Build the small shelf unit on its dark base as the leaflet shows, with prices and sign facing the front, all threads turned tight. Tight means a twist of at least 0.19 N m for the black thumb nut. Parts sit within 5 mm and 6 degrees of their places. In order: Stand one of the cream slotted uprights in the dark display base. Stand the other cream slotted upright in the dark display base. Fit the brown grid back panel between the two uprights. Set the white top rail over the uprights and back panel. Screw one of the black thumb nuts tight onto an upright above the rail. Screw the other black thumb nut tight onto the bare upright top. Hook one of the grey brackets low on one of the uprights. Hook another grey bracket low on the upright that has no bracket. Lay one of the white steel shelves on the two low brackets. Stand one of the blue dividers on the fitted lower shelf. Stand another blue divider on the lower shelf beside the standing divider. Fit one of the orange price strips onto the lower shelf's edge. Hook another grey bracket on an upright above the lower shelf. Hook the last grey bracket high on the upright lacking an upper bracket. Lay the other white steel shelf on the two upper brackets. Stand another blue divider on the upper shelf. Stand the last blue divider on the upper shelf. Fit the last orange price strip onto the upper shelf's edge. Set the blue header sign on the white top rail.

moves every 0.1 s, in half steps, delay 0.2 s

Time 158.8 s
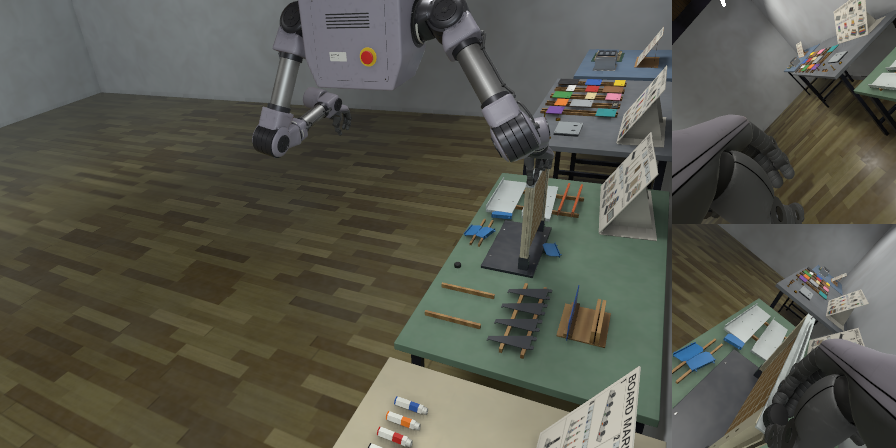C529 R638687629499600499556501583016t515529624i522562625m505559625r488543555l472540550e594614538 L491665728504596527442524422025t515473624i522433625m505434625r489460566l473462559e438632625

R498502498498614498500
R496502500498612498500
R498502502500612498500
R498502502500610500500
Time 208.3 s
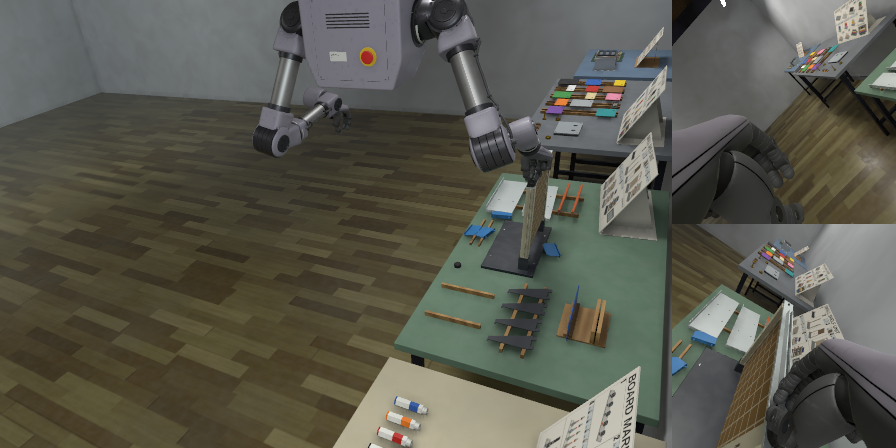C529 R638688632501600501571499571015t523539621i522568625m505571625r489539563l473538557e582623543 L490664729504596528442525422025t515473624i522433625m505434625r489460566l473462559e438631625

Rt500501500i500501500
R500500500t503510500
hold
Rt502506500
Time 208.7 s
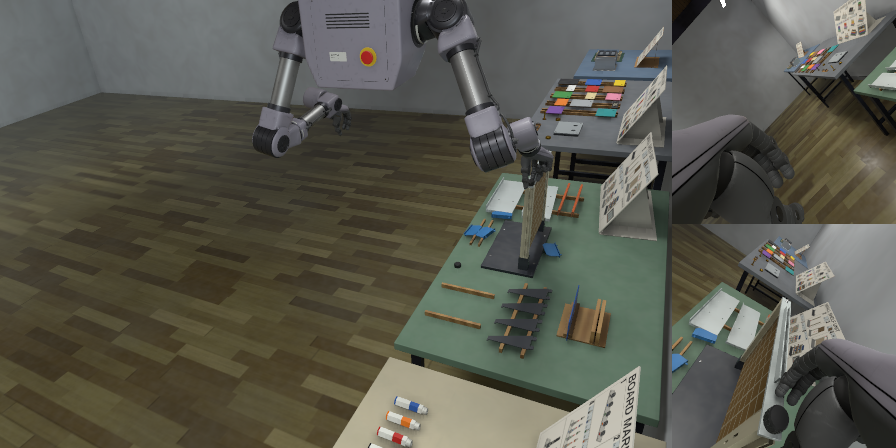C529 R638688630500600500571500571051t511508624i523575625m505575625r489540566l473537559e582622543 L491665728504596527442524422025t515473624i522433625m505434625r489460566l473462559e438631625

hold
R500494500
R500488500
R500478500
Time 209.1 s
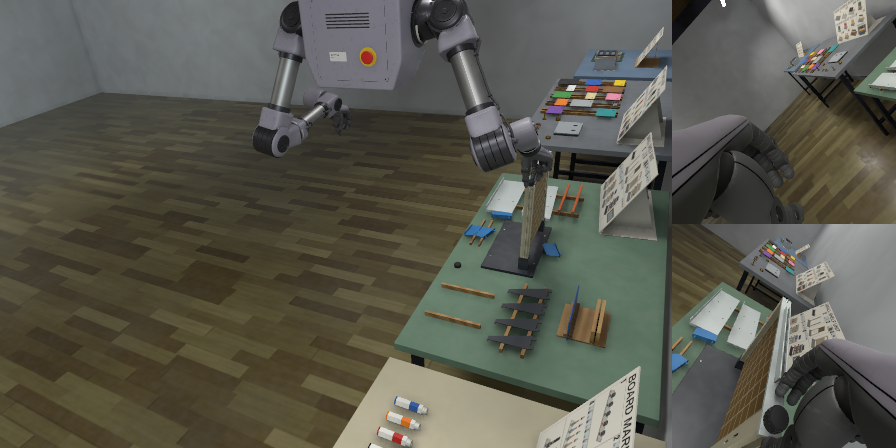C529 R638688630500600500571500571041t515519624i523575625m505575625r489540566l473537559e583622543 L490665728504596527442524422025t515473624i522433625m505434625r489460566l473462559e438632625

R500472500
R500470500
R500476500
R500486500
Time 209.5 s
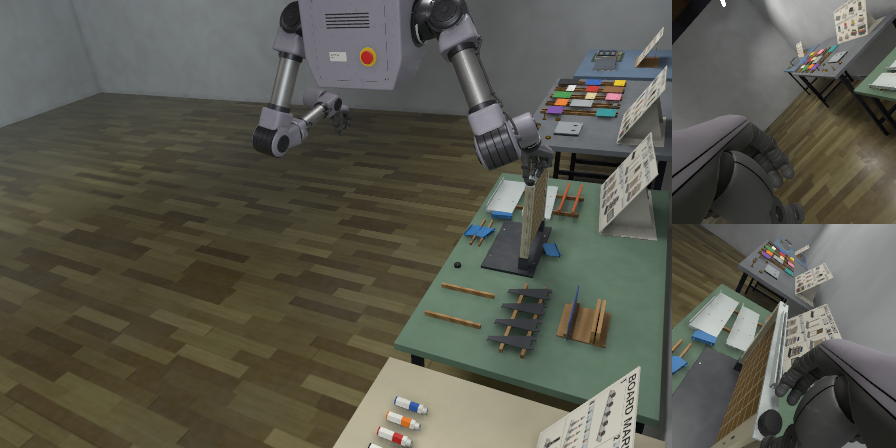C529 R638684630500600500571500571040t515519624i523575625m505575625r489540566l473537559e585620541 L490665728504596527442524422025t515473624i522433625m505434625r489460566l473462559e438631625

hold
hold
hold
hold
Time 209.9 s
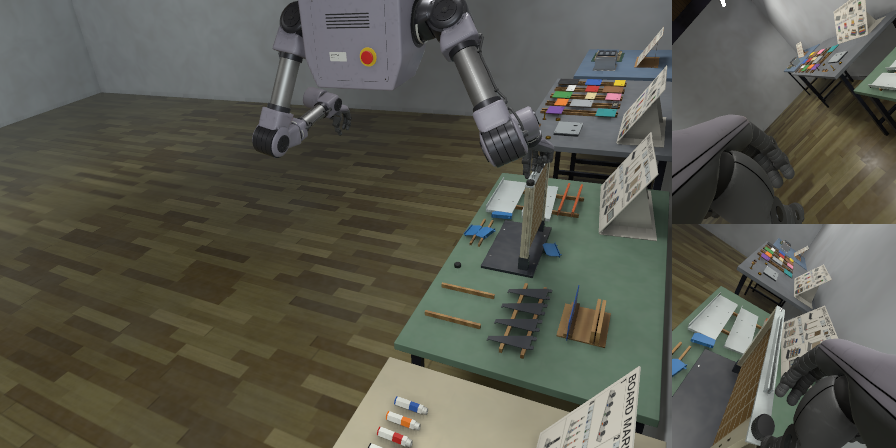C529 R638681630500600500571500571040t515519624i523575625m505575625r489540566l473537559e588618539 L490665728504596527442524422025t515473624i522433625m505434625r489460566l473462559e438631625

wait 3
R488498497500494500500
R474494496502488500500
R459494491504482498500
R449498488504478498500
R435506485504472498500
R429514485506470498500
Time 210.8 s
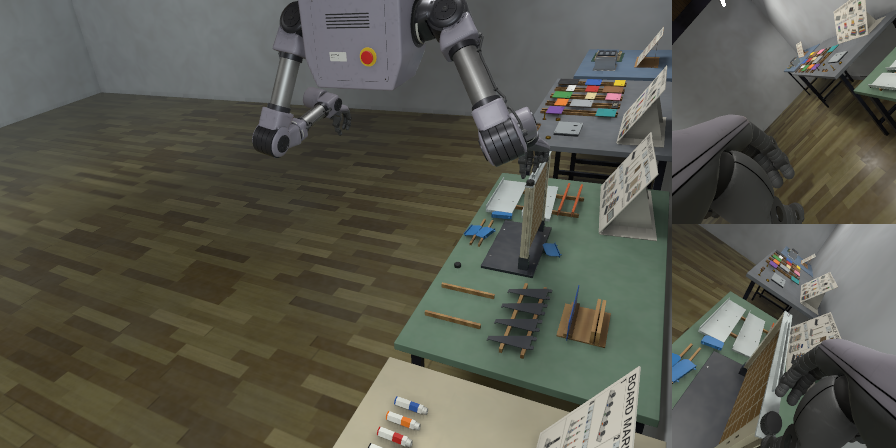C529 R633680629501600501565499576040t515519624i523575625m505575625r489540566l473537559e585616536 L491665728504596527442524422025t515473624i522433625m505434625r489460566l473462559e438632625

R429522483504472498500
R437524484502476500500
R451520489502482500500
R463514491502488500500
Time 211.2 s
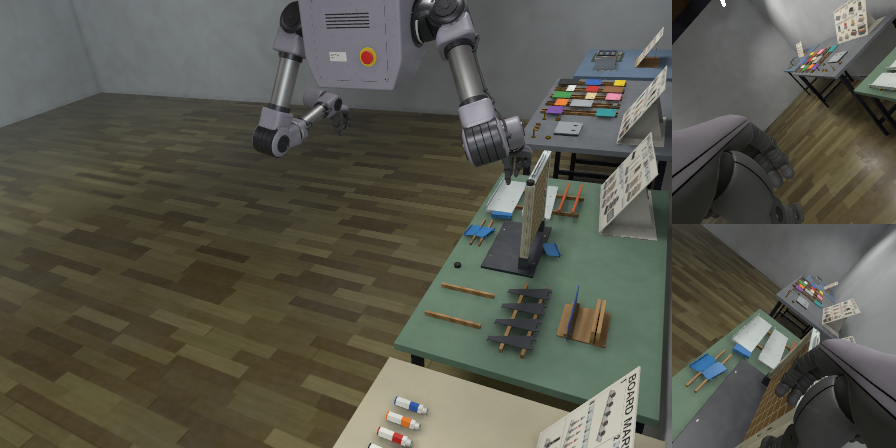C529 R619683626502600504548495588040t515519624i523575625m505575625r489540566l473537559e573614532 L490665728504596527442524422025t515473624i522433625m505434625r489460566l473462559e438632625

R478508496
R494502500500498500500
hold
hold
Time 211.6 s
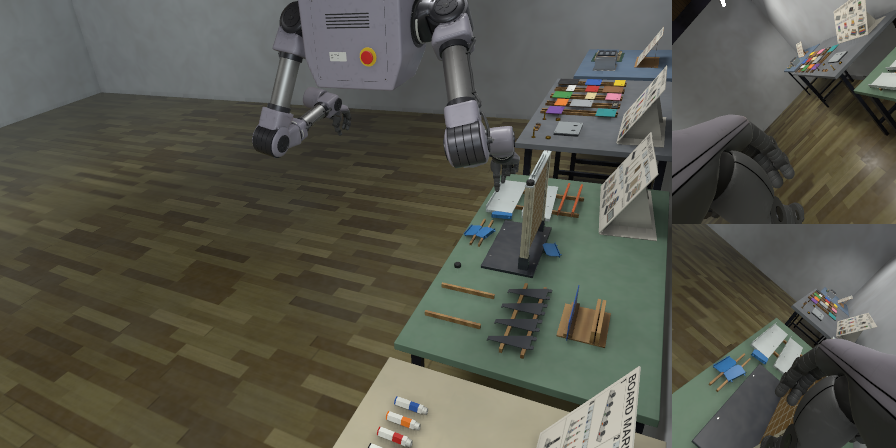C529 R611686624502600506539494592040t515519624i523575625m505575625r489540566l473537559e564614531 L490665728504596527442524422025t515473624i522433625m505434625r489460566l473462559e438632625

R500502500
R500508500e502506500 L500506500e500506500
R500520500e502520500 L500520500e500518500
R500532500e502534500 L500534500e500534500
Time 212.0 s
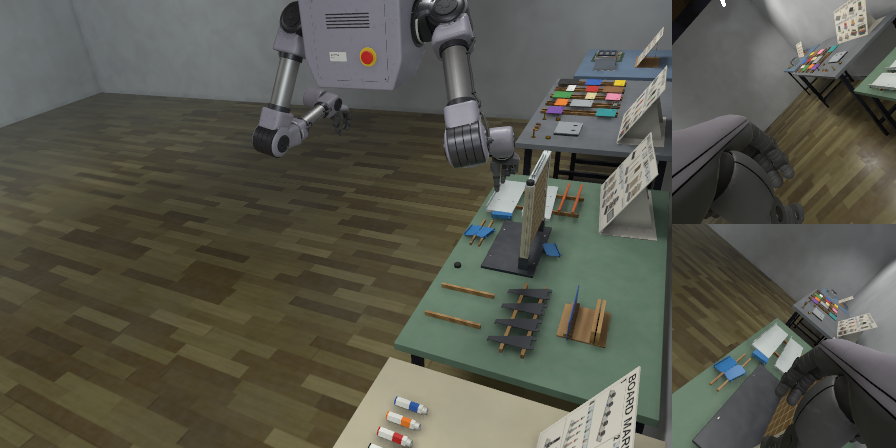C529 R611686624502600506539494592040t515519624i523575625m505575625r489540566l473537559e564614532 L490665728504596527442524422025t515473624i522433625m505434625r489460566l473462559e438632625

R500544500e500544502 L500544500e500542500
R500554500e498548504 L500554500e502544498
R500552500e498548504 L500552500e502542498
R500548500e500546502 L500548500e500544498
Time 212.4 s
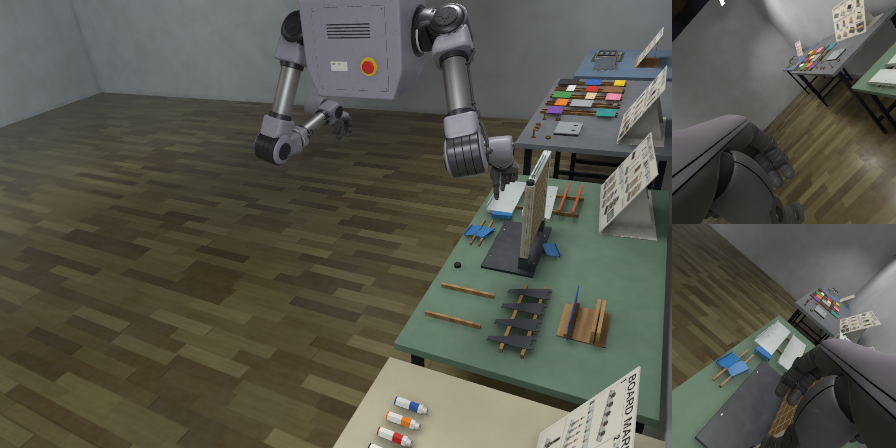C529 R611694624502600505539494592040t515519624i523575625m505575625r489540566l473537559e564620532 L490673728504596527442524422025t515473624i522433625m505434625r489460566l473462559e438638625

R500540500e502542500 L500540500e500542500
R500540500e502542500 L500542500e500542500
R500540500e502542500 L500540500e500542500
R500544500e502544500 L500542500e500542500
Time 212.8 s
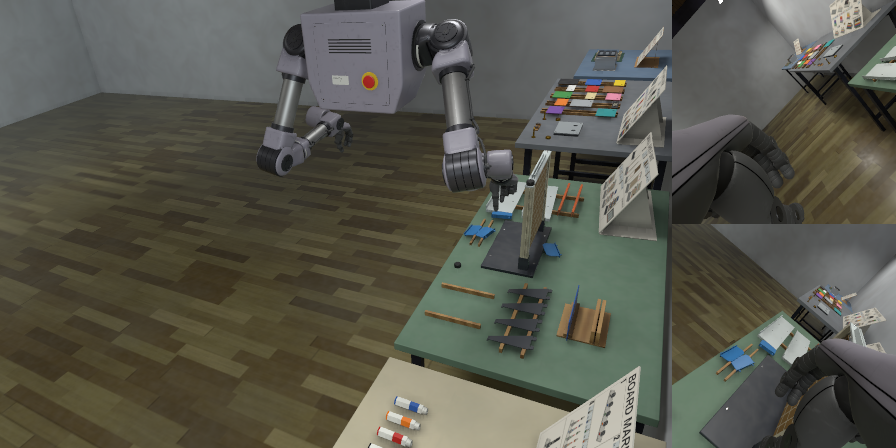C529 R611704624502600506539494592040t515519624i523575625m505575625r489540566l473537559e564630532 L490683728504596527442524422025t515473624i522433625m505434625r489460566l473462559e439647624

R500544500e502544500 L500544500e500542500
R500540500e502542500 L500542500e500542500
R500540500e502542500 L500542500e500542500
R500538500e502540498 L500538500e498542500
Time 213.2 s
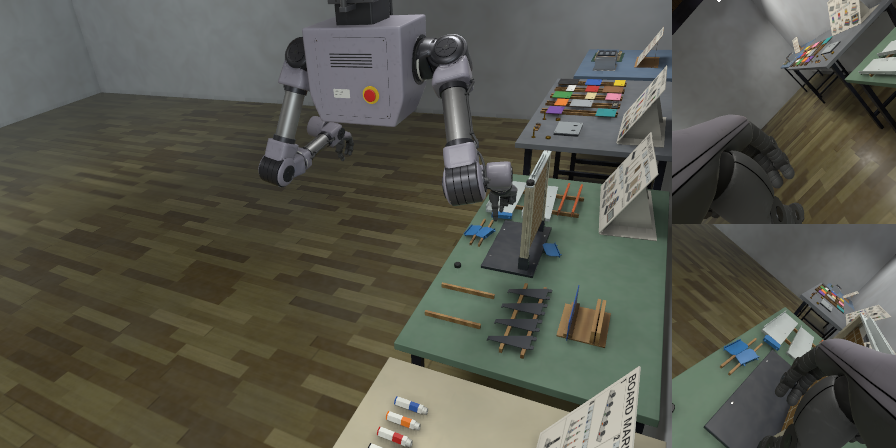C529 R611713624502600506539494592040t515519624i523575625m505575625r489540566l473537559e564639532 L490692728504596527442524422025t515473624i522433625m505434625r489460566l473462559e439656624

R500530500e506538494 L500530500e496542502
R500518500e506524494 L500516500e496528502
hold
L500500500
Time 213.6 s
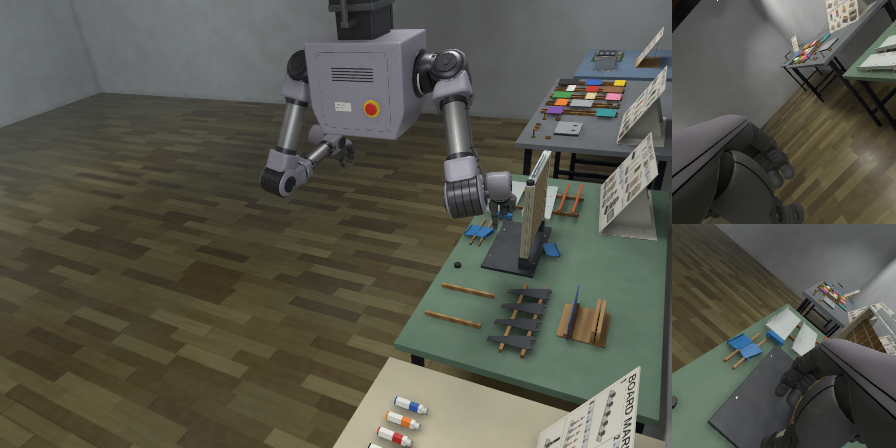C529 R611720624502600506539494592040t515519624i523575625m505575625r489540566l473537559e564647532 L490699728504596527442524422025t515473624i522433625m505434625r489460566l473462559e438665624

hold
hold
hold
R496510504500492500500
R489524507500484500500
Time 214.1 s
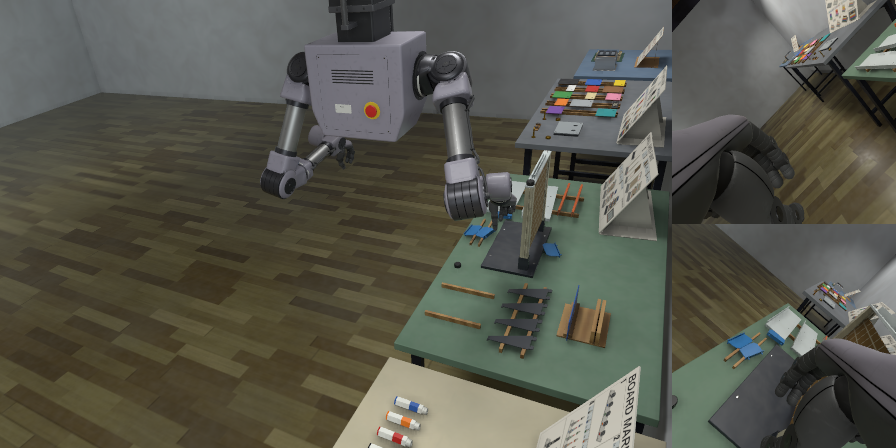C529 R611721624502600506539494592040t515519624i523575625m505575625r489540566l473537559e564648532 L490700728504596527442524422025t515473624i522433625m505434625r489460566l473462559e438666625

R483540515500476500500
R477554520498470500500
R470564526498466498500
R464568532498464498500
